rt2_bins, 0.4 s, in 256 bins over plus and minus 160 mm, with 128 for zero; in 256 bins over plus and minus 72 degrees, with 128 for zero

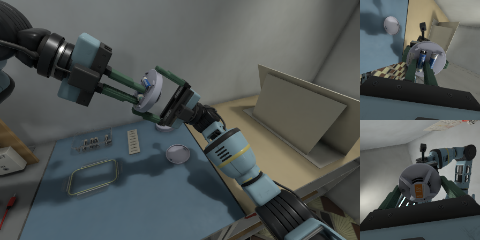R 514 73 320, -32 72 61, -26 56 -79, 99. L 498 97 324, 28 -74 -61, 22 -56 80, 20. Base. Camera 212 0 471, 79 0 -61, 0 -100 0

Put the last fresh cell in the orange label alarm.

0 128 128 128 128 128 128 49 128 136 133 128 128 128 240 128 128 128
